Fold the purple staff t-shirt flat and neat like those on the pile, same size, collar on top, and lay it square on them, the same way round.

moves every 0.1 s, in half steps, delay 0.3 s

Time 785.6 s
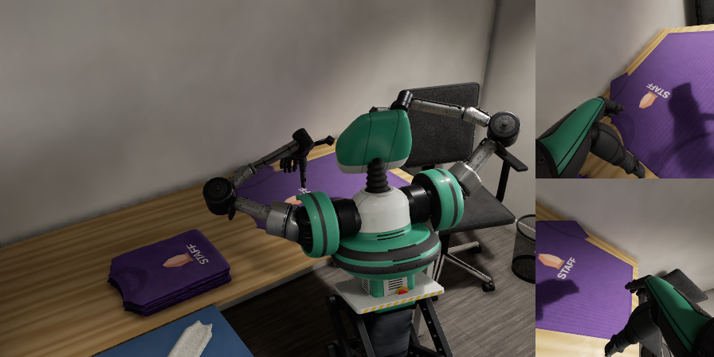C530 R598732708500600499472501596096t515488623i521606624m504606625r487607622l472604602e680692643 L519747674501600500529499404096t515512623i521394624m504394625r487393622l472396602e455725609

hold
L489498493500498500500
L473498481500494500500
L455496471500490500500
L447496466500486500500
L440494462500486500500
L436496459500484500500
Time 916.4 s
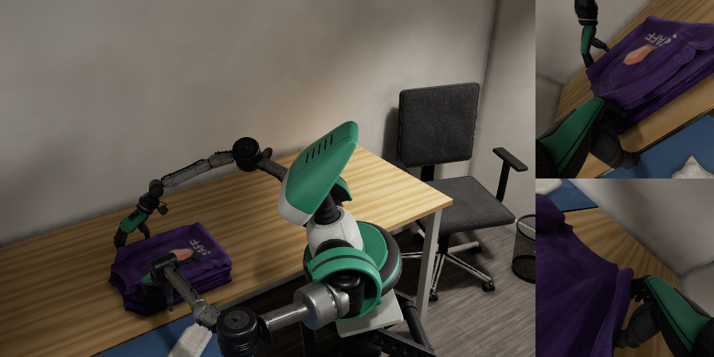C530 R376786628498600499415498447070t517504624i521589626m504589625r487590622l472592608e475717662 L413785563503600496552495415070t515496625i521411625m505410626r488410622l473408608e475737478

Rt500501500r500498500l500498501 Lm499499500
Rt499505500i500498500m500498500r500495500l500495501
Rt499511500i500495500m500497500r500495500l500495501 Lm499500500
Rt500512500i500494500m500496500r500496500 Li500498500
Rt500508500m500496500r500496500l500499499 Li501498500m500501500
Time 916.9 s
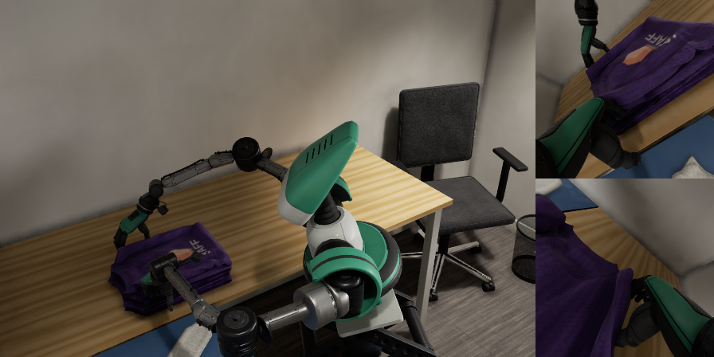C530 R376786628498600499415498447070t516504625i521589626m504589625r487590622l472591608e475717662 L413785563502600496552495415072t515496625i521410625m504408625r488410622l473408608e475737478

Ri500497500m500496500r500495500l499498498
Ri500497500m500496500r500494500l499497498 Li501499500m500502500
Rm500497500r500495500l499497498
Rt500501500m500497500r500496500l500498499 Lm500502500
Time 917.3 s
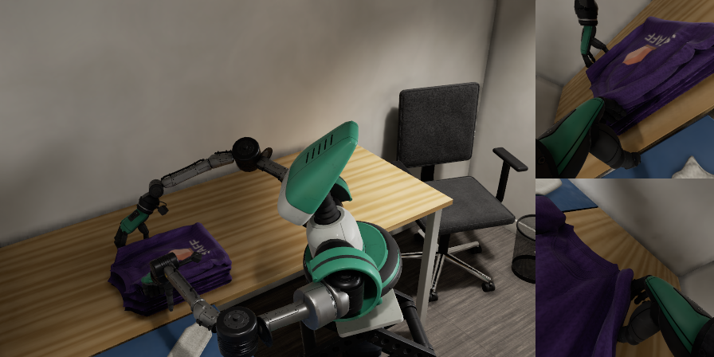C530 R376786628498600499415498447056t515513625i521584626m504585625r487584622l473582611e475717662 L413785563503600496552495415072t515496625i521409625m504408625r488410622l473408608e474737478

Ri500499500r500497500
Ri500499500m500498500l500498500 Li500500499
Ri500498500m500498500r500498500
Li499500500
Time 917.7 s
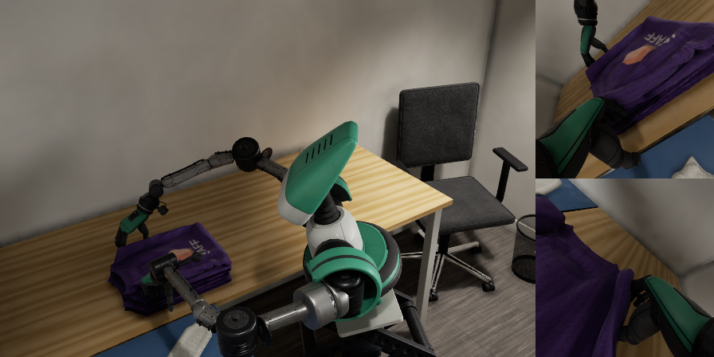C530 R376786628498600499415498447052t515514625i521581626m504581625r487577622l473579609e475717662 L413785563503600496552495415071t515496625i522409626m504410625r488410622l473408608e474737478

Rr500498500l500499500 Li499501501m500499500
Rt500501500m500499500l500498500
hold
Ri500499500r500499500
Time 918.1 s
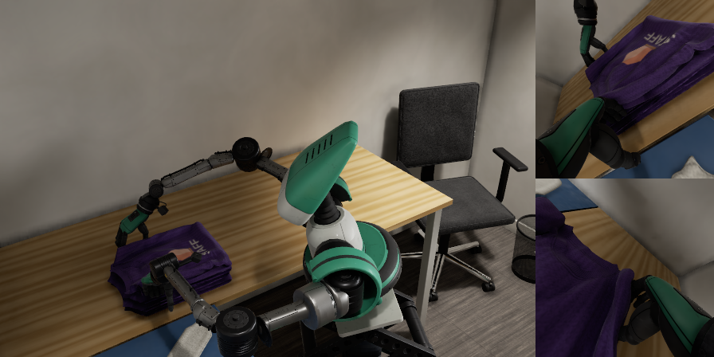C530 R376786628498600499415498447050t515514625i521580626m504579625r487575622l472577609e475717662 L413785563503600496552495415070t515496625i521410625m504411625r488410622l473408608e474737478

hold
Rm500499500
hold
Rt501501500i500499500r500499500l500499500 Li501499499
Li501498499
Rt501502500
Ri500499500m500499500 Li500499500
hold
Rr500499500l500499500
